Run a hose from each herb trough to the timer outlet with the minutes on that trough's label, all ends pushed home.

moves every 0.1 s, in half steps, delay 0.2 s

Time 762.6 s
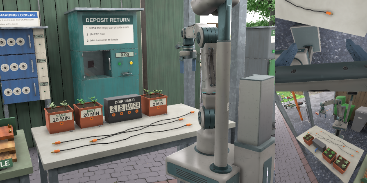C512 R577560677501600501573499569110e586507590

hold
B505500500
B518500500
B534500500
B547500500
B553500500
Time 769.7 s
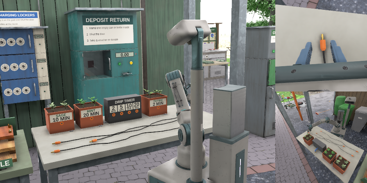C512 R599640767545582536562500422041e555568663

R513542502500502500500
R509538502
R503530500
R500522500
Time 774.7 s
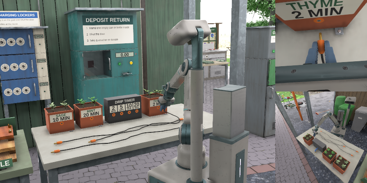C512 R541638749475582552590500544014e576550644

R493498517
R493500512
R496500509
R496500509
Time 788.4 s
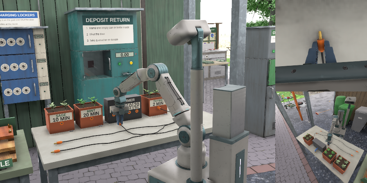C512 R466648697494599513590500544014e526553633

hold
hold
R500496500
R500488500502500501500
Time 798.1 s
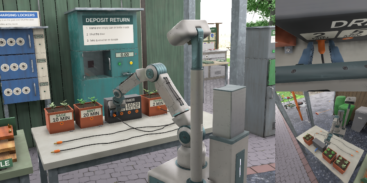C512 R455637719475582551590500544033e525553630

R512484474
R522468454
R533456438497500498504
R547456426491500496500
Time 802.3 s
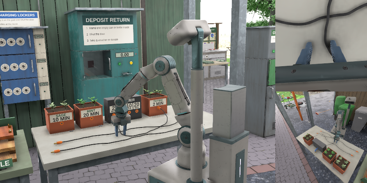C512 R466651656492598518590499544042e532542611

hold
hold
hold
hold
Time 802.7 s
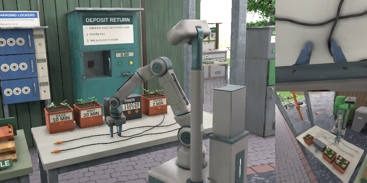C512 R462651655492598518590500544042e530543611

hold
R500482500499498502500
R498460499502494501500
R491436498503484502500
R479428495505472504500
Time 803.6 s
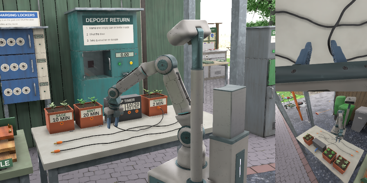C512 R457635653485597520579500562042e537539608

R437490481506462509500
R435496480506462509500
R435498474504462508500
R433498473503462510500
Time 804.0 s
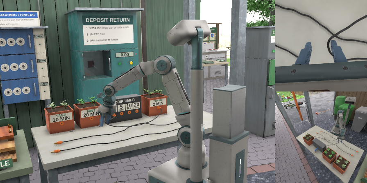C512 R443631650473594519557500582043e534541609

R430498466502460511500
R426496456502458511500
R420496447501456513507
R413494437497452515500
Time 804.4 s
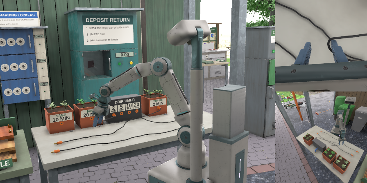C512 R433631651465592516536497593046e529544614

R406494422494448515500
R397494410493444517500
R501500491501504498509 B500500501
R516500487
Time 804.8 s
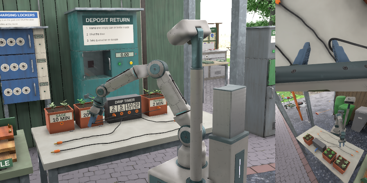C512 R424631654460591511517495598049e524548620

R497502469499502502500
R485502480
hold
R486498475
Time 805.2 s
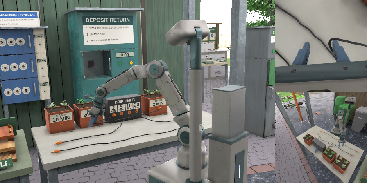C512 R428632655463592516526493596050e526547617

R489500480
R489498480
R489498480
R490498483
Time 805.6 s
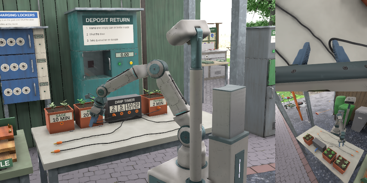C512 R428632655463591516526493596050e526546618

R492498484
R492498484
R493500485
R493500485
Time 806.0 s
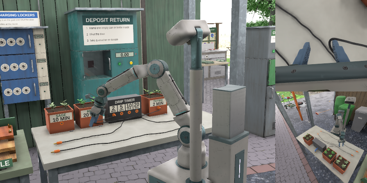C512 R428632656463591516525494597049e526546618

R493498485
R492498487
hold
R494500488497496500490
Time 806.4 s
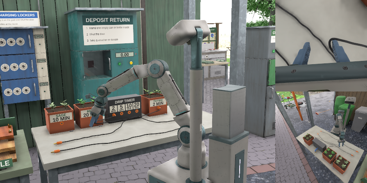C512 R428632656462591515524494597049e527546618

R506500499
R521500515
R542496530498498503500
R562494547
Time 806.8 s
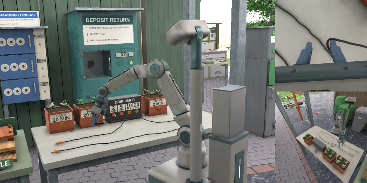C512 R429632657463592515524494597040e527546619

R578492556499500502503
R582488557
R579484547
R571484538
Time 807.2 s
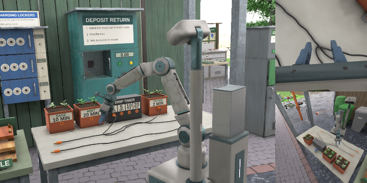C512 R444630667461591514523495597042e538543620

R555488527
R537490517
R520494507
R504498501
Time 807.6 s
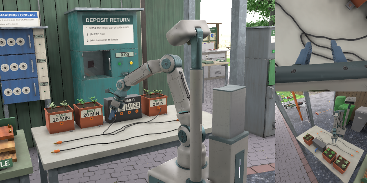C512 R456628673461591514523495597042e544540619

hold
hold
R483500490500498500500
R462502478499496502500
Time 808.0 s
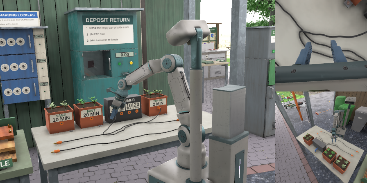C512 R457627674462591514523495597042e545540619

R438504463499488504500
R420504453501482506500
R408504447500474507500
R402506441499470509500
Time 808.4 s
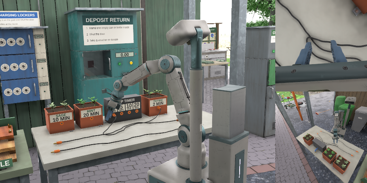C512 R446628667459590511516496599042e541542621

R403506443499470509500
R401504442499468509500
R401506442496468509500
R403506443496468509500
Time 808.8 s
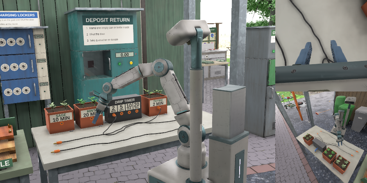C512 R428628657453588502497497600042e533546625

R404506442496468509500
R402510441496468509500
R405520444496470509500
R411528446494472508500
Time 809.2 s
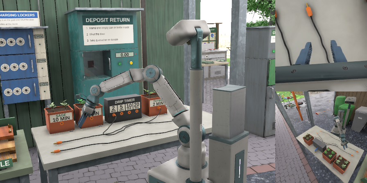C512 R405630643449585485471499596042e517559633

R425532454497480505500
R439530464498488503500
R459524475
R474518484500498503500
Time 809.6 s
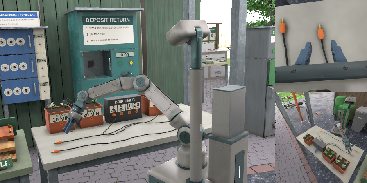C512 R390635634449582476458500591042e506569635

R489510492
hold
hold
hold
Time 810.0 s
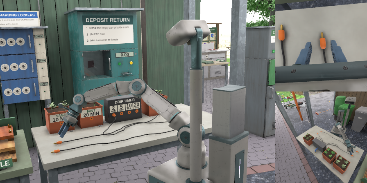C512 R385639631448582475456500590042e500575634

R491514499500498500500
R483530496
R483542496498496499500
R488536496
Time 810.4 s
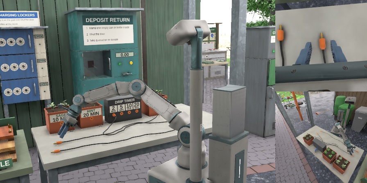C512 R384641631448582474455500589042e500576634

R494530498500498500500
R498522499
R502512501
hold
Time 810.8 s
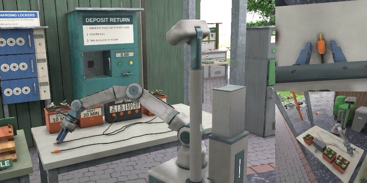C512 R381648630449582473454500589042e496581634

R500500500
R500498500500500500460
R500498500500500500460
R500500500500500500476
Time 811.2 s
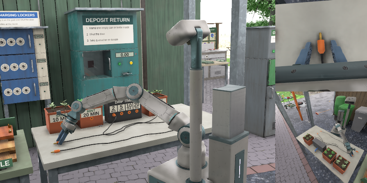C512 R381649631449582473454500589039e496582635

hold
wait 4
R503480502
R509458509500502500500
R518436520500514500500
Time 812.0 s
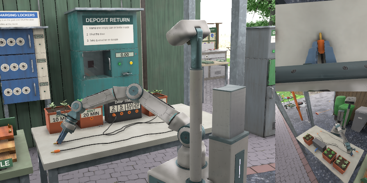C512 R381649631449582473454500589014e496581635

R525432530500526500500
R530440534500532500500
R535458537500536500500
R538474539500540500500
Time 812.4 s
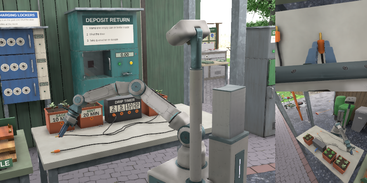C512 R385636635446582480465500594014e503571632

R540482541501540498500
R543490540501538498500
R542496542500538500500
R544498541500540500500
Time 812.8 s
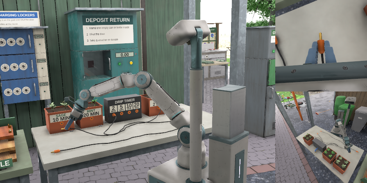C512 R392631642443582493489500599014e509562628

R544500541501540498500
R543502540501538498500
R542502542500538500500
R543502543500540500500
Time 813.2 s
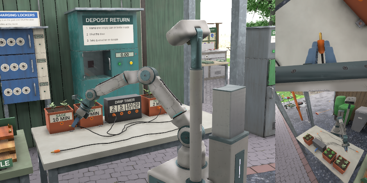C512 R402631651444582512520500598014e515554619

R543500540501540498500
R543500540501540498500
R543500540502538501500
R543502540500538500500
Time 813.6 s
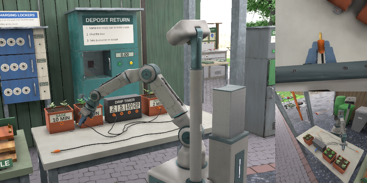C512 R410632659448582525544501590014e516551614

R542502542500540500500
R539504545501540498500
R536504545501538498500
R531506549500538500500
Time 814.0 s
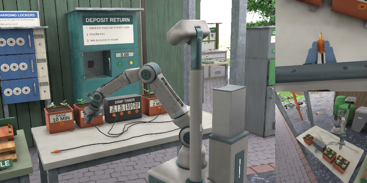C512 R420632669459582540570501571014e514550606

R525512555500538500500
R515520562501530498500
R501522564501520498500
R495520553500510500500
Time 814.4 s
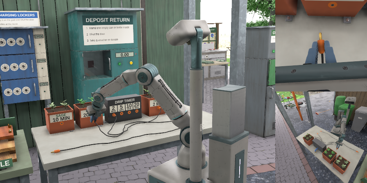C512 R426634680471582549587500550014e509554605

R492514536
R494506515
hold
hold
